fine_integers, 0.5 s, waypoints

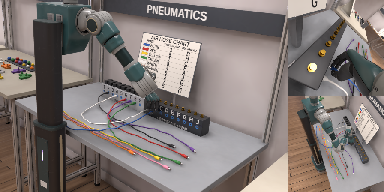R 355 -305 52, 0 5 -100, -21 -98 -5, 8, tips 15 31 124, 25 54 126, 6 55 125, -10 43 56, -22 42 51. Base. Camera -1106 -1118 714, 81 48 -32, 53 -85 6
35500,-30505,5210,-30763,3240,76,827,1465,3136,12447,2459,5417,12585,599,5510,12534,-999,4271,5602,-2184,4177,5065,0,0,0

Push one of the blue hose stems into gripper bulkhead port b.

36902,-30875,5184,-30687,3695,251,0,1810,4931,11856,2213,4410,12246,548,4729,12158,-1011,4295,5596,-2148,4178,5055,5,4,1
